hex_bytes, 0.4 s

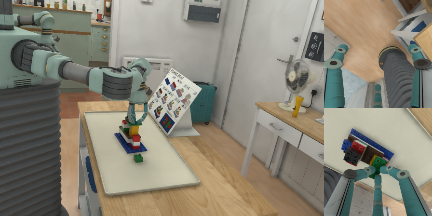R -59 511 1172, 1 100 -1, 45 -1 -89, 14, tips 0 -16 146, 13 7 146, -12 7 146. L -668 418 1756, 0 100 0, 100 0 7, 142, tips 0 82 147, 71 -41 147, -71 -41 147. Base. Camera 648, 4 35 94, 99 -12 0

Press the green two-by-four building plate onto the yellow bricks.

7F18098417F1807800FFF8007E880D82F81C81E7D181D81F8097F9805800800800000800800800800800800800800800800800800
